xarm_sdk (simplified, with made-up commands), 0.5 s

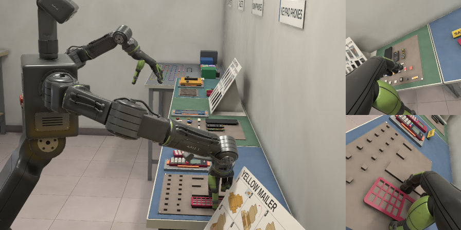R 470 -405 902, 0 0 -100, 34 94 0, 67, tips 15 6 125, 24 88 126, 6 88 125, -10 40 66, -21 39 59. L 448 304 1145, 0 0 -100, -100 0 0, 96, tips 15 12 123, 21 -106 124, 4 -106 125, -13 -107 122, -28 -104 102. Base. Camera -83 -1639 1505, 31 92 -24, 95 -31 3
right.set_servo_cartesian([470.1, -405.4, 901.7, -179.7, -0.1, 159.9])
right.set_gripper_position(595)
right.move_thumb(14.9, 5.8, 124.6)
right.move_index(23.5, 88.1, 125.7)
right.move_middle(6.2, 87.9, 125.4)
right.move_ring(-9.5, 39.8, 65.9)
right.move_little(-20.8, 38.6, 59.3)
left.set_servo_cartesian([447.9, 303.9, 1144.6, 179.9, 0.1, -90.0])
left.set_gripper_position(850)
left.move_thumb(15.0, 12.0, 123.1)
left.move_index(21.1, -105.6, 124.2)
left.move_middle(4.0, -106.2, 125.3)
left.move_ring(-12.6, -106.9, 121.5)
left.move_little(-28.2, -104.4, 102.2)
base.move(0.0, 0.0, 0.0)

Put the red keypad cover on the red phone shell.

right.set_servo_cartesian([469.9, -405.3, 901.8, -179.8, -0.1, 159.9])
right.set_gripper_position(491)
right.move_thumb(15.0, 12.2, 124.6)
right.move_index(23.5, 81.3, 125.7)
right.move_middle(6.2, 79.4, 125.5)
right.move_ring(-9.6, 39.7, 65.9)
right.move_little(-20.6, 38.6, 59.2)
left.set_servo_cartesian([447.5, 303.9, 1144.7, 179.9, 0.1, -90.0])
base.move(-0.1, 0.0, 0.0)
